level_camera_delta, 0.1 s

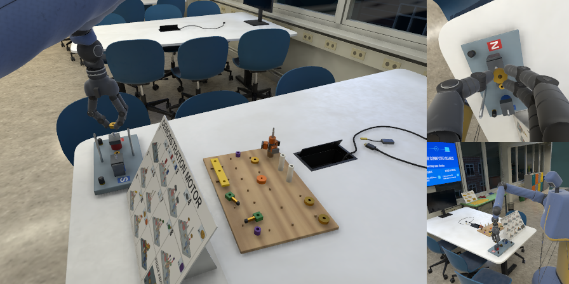R -375 516 897, 4 100 1, 100 -4 3, 17, tips 0 -19 175, 15 20 177, -15 20 177. Base. Camera 650, 0 56 83, 100 1 0

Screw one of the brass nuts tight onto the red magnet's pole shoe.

R494505498500497501485t500512495i500488496m500492498 B500500500
